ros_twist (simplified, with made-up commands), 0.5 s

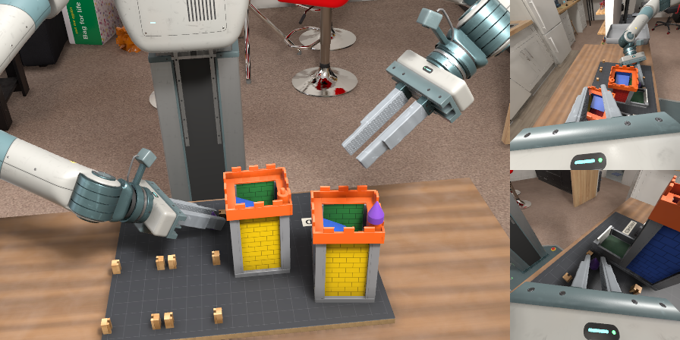R 493 42 30, -42 69 -59, 86 51 0, 23. L 653 281 268, 29 -76 -58, -93 -36 1, 30. Camera 1378 104 753, -82 2 -57, 6 100 -5

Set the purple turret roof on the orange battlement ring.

right_twist: {linear: {x: 0.000, y: -0.001, z: 0.152}, angular: {x: 0.00, y: 0.00, z: 0.01}}
right_gripper: {position: 0.000}
left_twist: {linear: {x: 0.000, y: 0.000, z: 0.000}, angular: {x: 0.00, y: 0.00, z: 0.00}}
left_gripper: {position: 0.030}
